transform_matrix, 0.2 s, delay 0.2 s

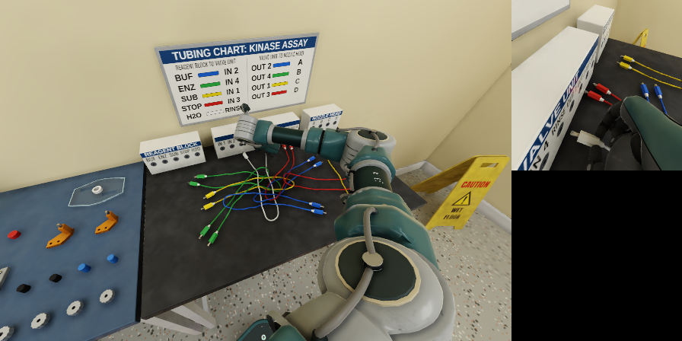R 545 -471 33, 41 -11 -91, -41 -91 -7, 2, tips 17 34 107, 19 57 108, 6 45 63, -10 43 55, -22 42 51. Base. Head -41 46. Camera 114 -57 538, 53 -45 -72, -65 -76 0
matrix: 0.819 -0.406 0.407 0.545 -0.398 -0.911 -0.108 -0.471 0.414 -0.074 -0.907 0.033; gripper: 0.002; thumb: 0.017 0.034 0.107; index: 0.019 0.057 0.108; middle: 0.006 0.045 0.063; ring: -0.010 0.043 0.055; little: -0.022 0.042 0.051
base: 0.000 0.000 0.000
head: -0.707 0.804

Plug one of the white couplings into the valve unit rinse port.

matrix: 0.818 -0.452 0.355 0.557 -0.446 -0.889 -0.103 -0.476 0.362 -0.074 -0.929 0.035; gripper: 0.000; thumb: 0.019 0.044 0.102; index: 0.021 0.047 0.103; middle: 0.007 0.045 0.063; ring: -0.010 0.043 0.056; little: -0.021 0.042 0.051
